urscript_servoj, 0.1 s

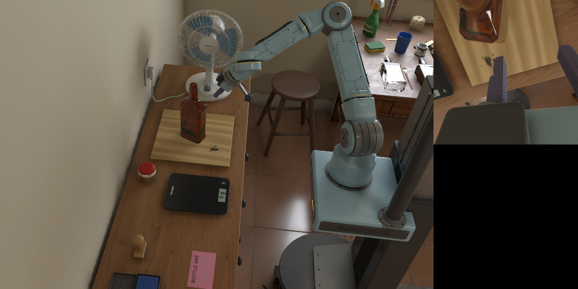R joints 75 50 78 117 -101 50 42, 556 -194 1024, 53 -11 -84, -11 -99 6, 56. Torso joints 542. Camera 461 1196 2061, 4 -73 -68, -99 -10 5
servoj([1.3098, 0.8706, 1.3609, 2.0485, -1.7705, 0.8759, 0.7324])
rq_move(57)
set_torso([0.542])

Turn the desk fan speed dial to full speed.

servoj([1.3721, 0.9367, 1.3037, 2.1043, -1.9694, 0.7986, 0.8409])
